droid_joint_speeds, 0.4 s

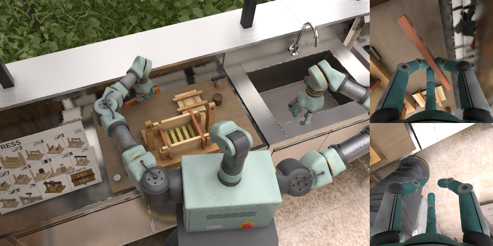R joints 136 71 -111 127 -108 124 -41, 328 -344 306, -1 0 -100, -60 -80 0, 31, tips 0 -24 146, 20 12 146, -20 11 146. L joints 85 33 -91 66 -130 97 34, 647 286 97, 14 8 -99, 85 50 16, 9, tips 0 16 146, 7 -7 144, -8 -7 143. Torso joints 401. Base. Camera -394 163 1352, 57 -4 -82, -7 -100 0

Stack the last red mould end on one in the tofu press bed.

[0.00, 0.00, 0.00, 0.00, 0.00, 0.00, 0.00, 0.78, 0.000, 0.000, 0.000, 0.000, 0.000, 0.000, 0.000, 0.000, 0.000, 0.23, -0.14, -0.01, 0.43, -0.16, 0.54, 1.00, 1.00, 0.000, 0.000, 0.000, 0.000, 0.000, 0.000, 0.000, 0.000, 0.000, 0.000, 0.000, 0.000, 0.000]
